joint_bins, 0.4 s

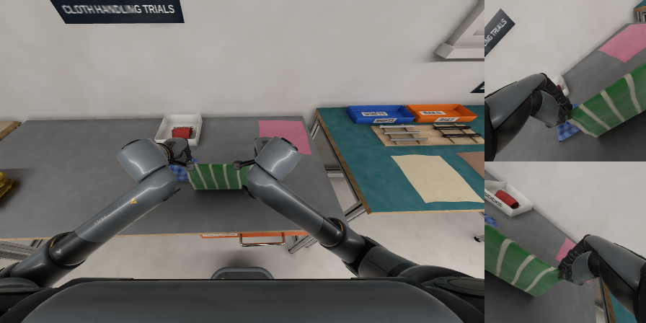R joints 17 22 -45 133 -8 -100 51, 470 -60 1024, 14 -1 -99, 99 0 14, 0, tips 17 40 124, 24 54 126, 6 54 125, -13 48 120. L joints 3 51 -27 144 12 -83 55, 471 192 1021, 15 0 -99, -99 -1 -15, 0, tips 16 -37 123, 24 -51 125, 6 -52 124, -13 -48 121. Torso joints 713. Base. Head 0 52. Camera 125 1 1461, 62 0 -79, 0 -100 0

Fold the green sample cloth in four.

104 135 113 136 119 132 136 0 128 128 128 128 128 128 128 128 128 128 128 128 81 51 138 128 86 119 60 0 128 128 128 128 128 128 128 128 128 128 128 128 128 128 128 128 128 128
